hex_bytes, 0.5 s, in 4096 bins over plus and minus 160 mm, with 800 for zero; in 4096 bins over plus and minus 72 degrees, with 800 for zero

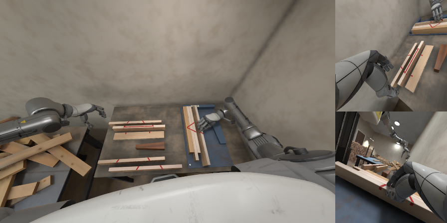R 249 732 360, -48 80 -37, -83 -55 -12, 11, tips 17 38 133, 24 64 135, 7 67 135, -11 65 131. L -401 552 329, 6 100 -6, -50 -2 -86, 62, tips 12 -12 134, 25 -90 136, 7 -90 136, -11 -90 131. Base. Head -10 54. Camera 803, 0 82 58, 100 0 0

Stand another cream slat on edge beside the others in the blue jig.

7697FA86B7D77FA7F7FFF7F37FE8008008008008008008008008008008028067FE800800800658800800800800800800800800800800800800800800800800800
